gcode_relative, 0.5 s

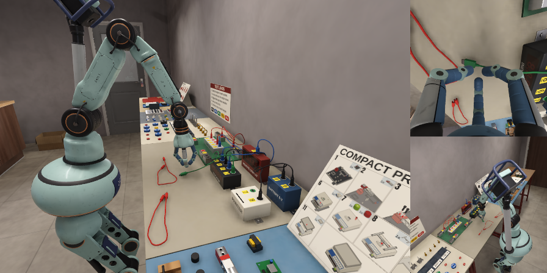R 386 -80 60, 8 -6 -100, 74 -67 10, 17, tips 0 -19 143, 13 8 142, -13 8 142. Base. Camera 236 -956 499, 25 91 -33, 96 -27 -1

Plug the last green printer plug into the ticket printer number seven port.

G91 G1 X-5.8 Y-4.7 Z-0.8 A0.2 B0.5 C-2.6 S37.6
M100 (thumb) 0.0 -16.3 7.4
M100 (index) 20.5 11.8 10.7
M100 (middle) -20.5 12.8 10.7
